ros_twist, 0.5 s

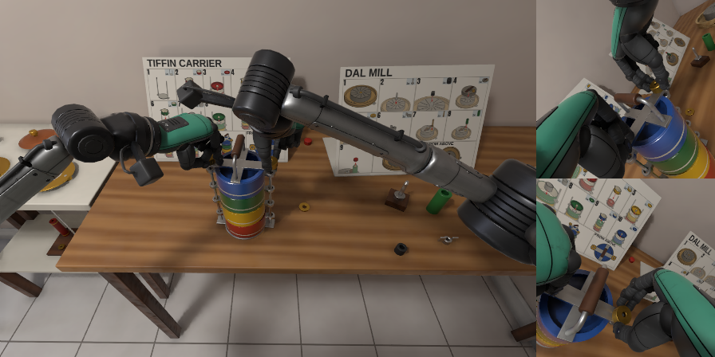R 476 -4 217, 0 1 -100, 97 -23 0, 20, tips 14 31 124, 24 65 125, 7 67 126, -10 43 56, -22 42 51. L 480 100 212, 26 -26 -93, -66 66 -36, 0, tips 21 -44 80, 17 -51 125, 7 -44 75, -10 -40 66, -22 -39 59. Base. Head 0 42. Camera 110 0 543, 70 0 -72, 0 -100 0

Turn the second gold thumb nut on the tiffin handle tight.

right_twist: {linear: {x: 0.000, y: -0.001, z: -0.001}, angular: {x: 0.00, y: 0.00, z: 0.00}}
right_gripper: {position: 0.037}
right_thumb: {thumb_x: 0.000, thumb_y: -0.018, thumb_z: 0.001}
right_index: {index_x: 0.000, index_y: 0.018, index_z: 0.001}
right_middle: {middle_x: 0.000, middle_y: 0.013, middle_z: 0.001}
right_ring: {ring_x: 0.000, ring_y: -0.004, ring_z: 0.009}
right_little: {little_x: -0.001, little_y: -0.001, little_z: 0.005}
left_twist: {linear: {x: 0.000, y: 0.000, z: 0.000}, angular: {x: 0.00, y: 0.00, z: 0.00}}
left_gripper: {position: 0.000}
left_thumb: {thumb_x: 0.000, thumb_y: 0.000, thumb_z: 0.000}
left_index: {index_x: 0.000, index_y: 0.000, index_z: 0.000}
left_middle: {middle_x: 0.000, middle_y: 0.000, middle_z: 0.000}
left_ring: {ring_x: 0.000, ring_y: 0.000, ring_z: 0.000}
left_little: {little_x: 0.000, little_y: 0.000, little_z: 0.000}
cmd_vel: {linear: {x: 0.000, y: 0.000}, angular: {z: 0.000}}
head: {pan: 0.00, tilt: 0.00}
